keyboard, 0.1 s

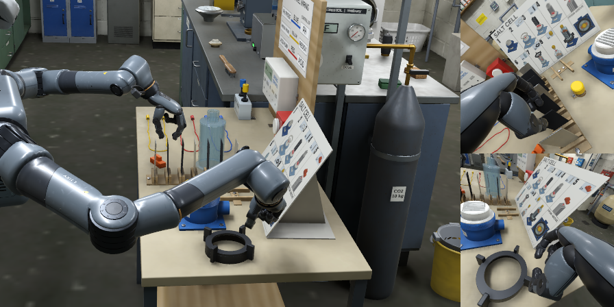R 107 783 1398, -31 93 20, 55 0 83, 7, tips 17 30 107, 25 62 109, 6 44 75, -13 40 67. L -145 735 1832, -1 100 0, -99 -1 -13, 24, tips 17 -27 124, 25 -67 124, 6 -67 125, -13 -40 66. Camera 1744, 2 39 92, 100 -6 0

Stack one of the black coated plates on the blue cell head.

R> x1 L> a2 f9 w1 x10 thumb 0 -3 0 index 0 2 0 middle 0 3 0
